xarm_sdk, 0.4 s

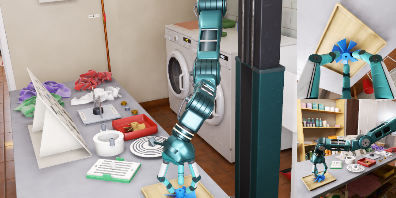R 374 517 872, 0 -1 -100, -98 -19 0, 38, tips 0 -28 152, 23 13 152, -23 13 152. Base. Camera 625 1483 1514, -17 -92 -35, -98 20 -7
arm.set_servo_cartesian([373.6, 517.4, 872.2, 179.8, -0.4, -79.0])
arm.set_gripper_position(217)
arm.move_thumb(0.0, -27.7, 151.8)
arm.move_index(23.3, 13.5, 152.0)
arm.move_middle(-23.3, 13.5, 152.3)
base.move(0.0, 0.0, 0.0)

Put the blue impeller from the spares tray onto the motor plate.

arm.set_servo_cartesian([374.9, 517.3, 859.0, 179.9, -0.2, -79.0])
arm.set_gripper_position(37)
arm.move_thumb(0.0, -15.9, 151.9)
arm.move_index(13.2, 7.6, 152.0)
arm.move_middle(-12.4, 6.9, 152.4)
